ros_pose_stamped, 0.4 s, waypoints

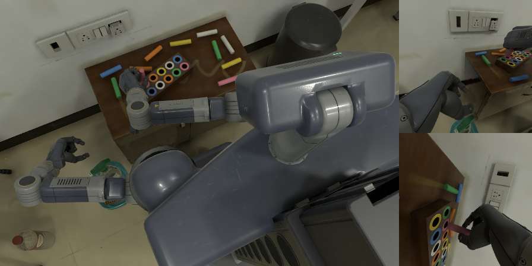R 528 134 488, 49 -67 -56, 79 61 -4, 6, tips 16 32 124, 16 61 126, 7 44 68, -10 41 60, -21 40 54. L 382 412 444, 0 -62 -79, -100 0 0, 17, tips 15 -24 124, 15 -69 125, 6 -44 74, -10 -40 66, -21 -40 59. Base. Camera -32 219 1479, 28 -17 -95, -43 -90 4
right_pose: {position: {x: 0.5279, y: 0.1343, z: 0.4882}, orientation: {x: 0.380, y: 0.796, z: -0.223, w: 0.414}}
right_gripper: {position: 0.0058}
right_thumb: {thumb_x: 0.0156, thumb_y: 0.0318, thumb_z: 0.1245}
right_index: {index_x: 0.0158, index_y: 0.0610, index_z: 0.1257}
right_middle: {middle_x: 0.0068, middle_y: 0.0442, middle_z: 0.0677}
right_ring: {ring_x: -0.0098, ring_y: 0.0414, ring_z: 0.0600}
right_little: {little_x: -0.0212, little_y: 0.0403, little_z: 0.0544}
left_pose: {position: {x: 0.3820, y: 0.4118, z: 0.4436}, orientation: {x: 0.667, y: -0.670, z: 0.230, w: 0.231}}
left_gripper: {position: 0.0171}
left_thumb: {thumb_x: 0.0149, thumb_y: -0.0244, thumb_z: 0.1243}
left_index: {index_x: 0.0148, index_y: -0.0692, index_z: 0.1255}
left_middle: {middle_x: 0.0065, middle_y: -0.0437, middle_z: 0.0744}
left_ring: {ring_x: -0.0099, ring_y: -0.0402, ring_z: 0.0662}
left_little: {little_x: -0.0214, little_y: -0.0395, little_z: 0.0591}
base: {forward: 0.0000, left: 0.0000, turn_left: 0.000}

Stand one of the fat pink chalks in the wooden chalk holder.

right_pose: {position: {x: 0.5283, y: 0.1340, z: 0.4834}, orientation: {x: 0.380, y: 0.796, z: -0.223, w: 0.414}}
right_gripper: {position: 0.0000}
right_thumb: {thumb_x: 0.0166, thumb_y: 0.0367, thumb_z: 0.1235}
right_index: {index_x: 0.0165, index_y: 0.0565, index_z: 0.1242}
right_middle: {middle_x: 0.0067, middle_y: 0.0443, middle_z: 0.0675}
right_ring: {ring_x: -0.0099, ring_y: 0.0417, ring_z: 0.0601}
right_little: {little_x: -0.0210, little_y: 0.0402, little_z: 0.0545}
left_pose: {position: {x: 0.3826, y: 0.4117, z: 0.4439}, orientation: {x: 0.671, y: -0.666, z: 0.229, w: 0.231}}
left_gripper: {position: 0.0172}
left_thumb: {thumb_x: 0.0150, thumb_y: -0.0242, thumb_z: 0.1244}
left_index: {index_x: 0.0146, index_y: -0.0694, index_z: 0.1255}
left_middle: {middle_x: 0.0064, middle_y: -0.0435, middle_z: 0.0746}
left_ring: {ring_x: -0.0099, ring_y: -0.0402, ring_z: 0.0663}
left_little: {little_x: -0.0215, little_y: -0.0390, little_z: 0.0597}
base: {forward: -0.0003, left: -0.0002, turn_left: 0.000}
